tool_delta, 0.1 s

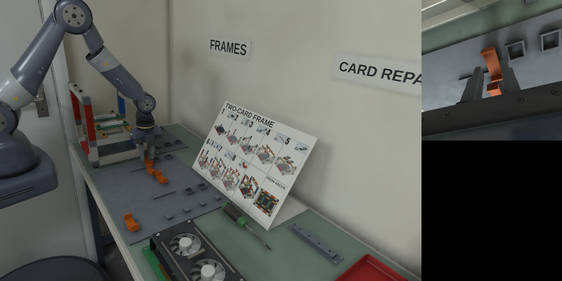R -228 507 947, 0 100 0, 83 0 56, 30. Base. Camera 547, 2 41 91, 100 -5 0

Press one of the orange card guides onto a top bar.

R501501506
